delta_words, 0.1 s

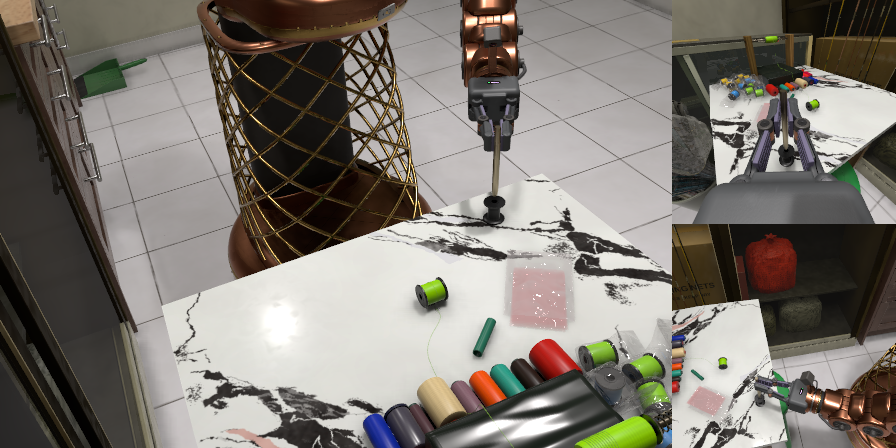R 164 490 790, -13 0 -99, -99 0 13, 8. Camera 1281, -7 61 79, 99 11 0

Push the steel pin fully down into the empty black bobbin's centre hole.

R left 1 down 7 near 1 close 7
